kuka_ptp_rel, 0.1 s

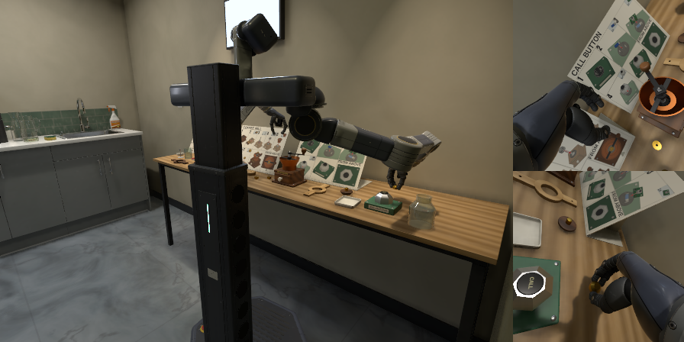R joints 66 74 -82 55 107 -72 -70, 537 -426 75, 0 1 -100, 62 78 1, 16, tips 15 31 124, 23 63 125, 6 62 124, -10 41 57, -22 41 51. L joints 30 72 -33 69 59 -96 -23, 613 219 264, 0 0 -100, -76 65 0, 36, tips 15 -21 124, 23 -72 126, 7 -72 125, -10 -40 66, -21 -39 59. Torso joints 539. Base. Camera -741 -614 473, 78 57 -27, 59 -81 -3

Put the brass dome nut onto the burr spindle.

R: PTP_REL {A1 0.16, A2 0.10, A3 -0.07, A4 2.80, A5 -0.77, A6 0.67, A7 2.73}
R: GRIP(1.9)
R: SET_ring({ring_x -1.0, ring_y 0.7, ring_z -0.7})
R: SET_little({little_x -0.3, little_y 1.0, little_z -0.9})
